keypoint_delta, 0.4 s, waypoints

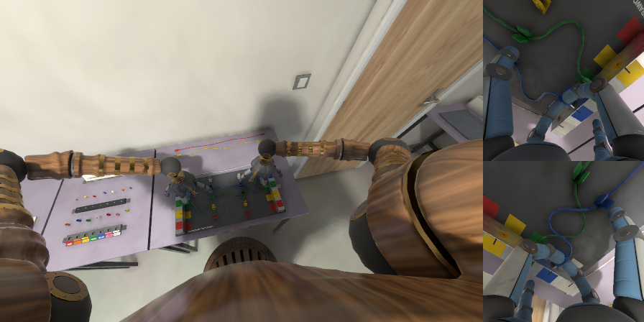R 114 861 425, 0 100 0, -11 0 99, 3, tips 0 -11 161, 116 0 177, 0 12 161, -115 0 177. L -287 862 332, 0 100 0, 11 0 -99, 3, tips 0 11 160, 116 0 177, -1 -12 160, -116 0 177. Base. Camera 1754, 0 85 53, 100 0 0

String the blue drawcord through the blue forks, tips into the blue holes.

R500515499498500506499500497t500519483i500500500m500471472r500500500 L501516498500500507500500498t500482484i500500500m501527475r500500500 B500500500
